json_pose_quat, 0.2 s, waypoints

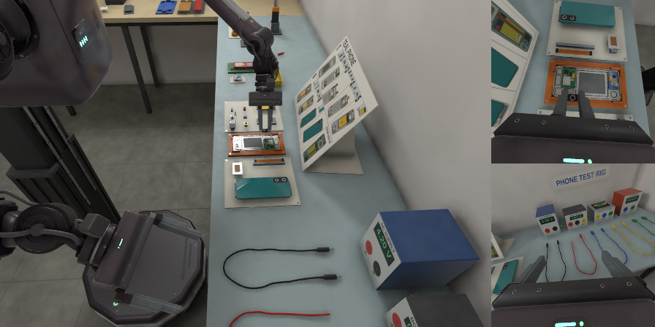R 322 -384 222, 88 -15 -46, -20 -98 -7, 110. L 522 187 44, -1 -54 -84, -100 1 0, 19. Base. Camera 412 -585 681, 4 69 -73, 100 -5 0
{"right": {"position": [0.322, -0.384, 0.222], "rotation": [0.021, 0.847, -0.105, 0.521], "gripper": 0.110}, "left": {"position": [0.522, 0.187, 0.044], "rotation": [0.202, 0.674, -0.682, 0.199], "gripper": 0.019}, "base": [0.000, 0.000, 0.000]}

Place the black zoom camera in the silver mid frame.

{"right": {"position": [0.322, -0.385, 0.222], "rotation": [0.021, 0.846, -0.105, 0.522]}, "left": {"position": [0.531, 0.177, 0.037], "rotation": [0.226, 0.664, -0.677, 0.224], "gripper": 0.017}}
